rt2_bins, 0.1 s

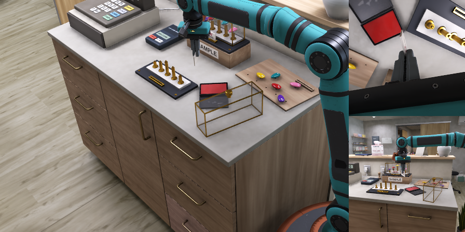R 643 384 1013, 0 0 -100, 42 91 0, 1. Base. Camera -875 661 1971, 77 -8 -63, -19 -98 -10

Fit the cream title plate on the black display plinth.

0 134 142 128 128 127 151 255 128 128 128
